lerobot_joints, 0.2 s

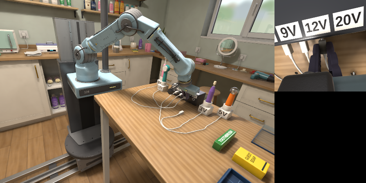R joints -18 56 23 77 -9 45 -75, 594 389 45, -1 39 -92, 100 1 -1, 11. Torso joints 504. Base. Camera 969 -250 366, -72 55 -42, 58 81 8
{"j1.pos": -17.9, "j2.pos": 56.0, "j3.pos": 22.8, "j4.pos": 76.8, "j5.pos": -8.9, "j6.pos": 44.6, "j7.pos": -74.9, "grip.pos": 16, "t1.pos": 504.5, "forward.pos": 0.0, "left.pos": 0.0, "turn_left.pos": 0.0}

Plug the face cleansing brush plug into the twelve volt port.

{"j1.pos": -19.0, "j2.pos": 56.7, "j3.pos": 22.4, "j4.pos": 75.1, "j5.pos": -9.2, "j6.pos": 45.4, "j7.pos": -74.3, "grip.pos": 0, "t1.pos": 504.5, "forward.pos": 0.0, "left.pos": -0.2, "turn_left.pos": 0.0}
